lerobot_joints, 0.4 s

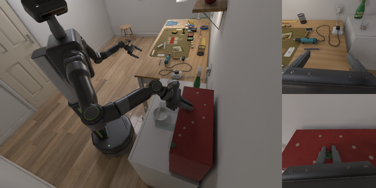R joints -1 78 99 -149 56 62, 525 -663 1116, 65 -52 -55, -62 -78 1, 16. L joints 15 24 90 61 -56 131, 620 250 950, 67 -53 -51, -67 -73 -11, 110. Torso joints 806. Camera 212 -964 1665, 18 67 -72, 90 -41 -15
{"right_j1.pos": -1.3, "right_j2.pos": 78.2, "right_j3.pos": 99.0, "right_j4.pos": -149.4, "right_j5.pos": 55.8, "right_j6.pos": 62.0, "right_grip.pos": 14, "left_j1.pos": 14.9, "left_j2.pos": 24.1, "left_j3.pos": 90.0, "left_j4.pos": 60.6, "left_j5.pos": -56.3, "left_j6.pos": 131.0, "left_grip.pos": 100, "t1.pos": 806.2}

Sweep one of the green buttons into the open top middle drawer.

{"right_j1.pos": -3.8, "right_j2.pos": 79.8, "right_j3.pos": 107.2, "right_j4.pos": -153.9, "right_j5.pos": 69.8, "right_j6.pos": 75.8, "right_grip.pos": 14, "left_j1.pos": 15.0, "left_j2.pos": 24.0, "left_j3.pos": 90.0, "left_j4.pos": 60.6, "left_j5.pos": -56.3, "left_j6.pos": 131.0, "left_grip.pos": 100, "t1.pos": 806.1}
